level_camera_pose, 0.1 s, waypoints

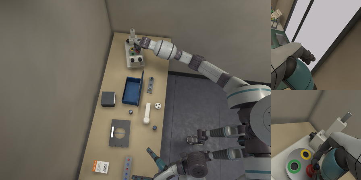R -4 1417 1003, -1 100 0, -37 0 93, 5, tips 12 39 153, 31 73 155, 9 56 87. L 19 940 -3, -77 47 44, 49 -1 87, 119, tips 21 14 152, 30 -130 154, 6 -130 154. Base. Camera 1518, -2 92 38, 100 2 0
R499854501499600500463500593005t500500500i500500500m500500500 L505735249423547544549499587119t500500500i500500500m500500500 B500500500

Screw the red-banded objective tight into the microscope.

R499854500499600500463500593000t512510497i494493497m500500498 L505735249423547544548498588119
